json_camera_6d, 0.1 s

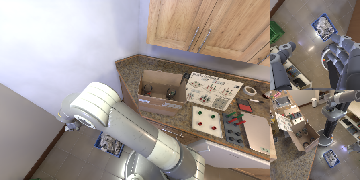R -416 273 788, -19 52 84, 87 -31 38, 94, tips 0 -66 176, 30 51 178, 0 52 178, -30 52 178. Base. Camera 1849, 0 -59 -80
{"arm": {"position": [-0.416, 0.273, 0.788], "rotation": [-0.460, -0.798, 0.389, 0.869, -0.313, 0.385], "gripper": 0.094, "thumb": [0.000, -0.066, 0.176], "index": [0.030, 0.051, 0.178], "middle": [0.000, 0.052, 0.178], "ring": [-0.030, 0.052, 0.178]}, "base": [0.000, 0.000, 0.000]}

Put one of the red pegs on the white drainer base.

{"arm": {"position": [-0.378, 0.234, 0.760], "rotation": [-0.550, -0.762, 0.341, 0.814, -0.399, 0.421], "gripper": 0.074, "thumb": [0.000, -0.055, 0.176], "index": [0.030, 0.039, 0.178], "middle": [0.000, 0.040, 0.178], "ring": [-0.030, 0.040, 0.178]}, "base": [0.000, 0.000, 0.000]}
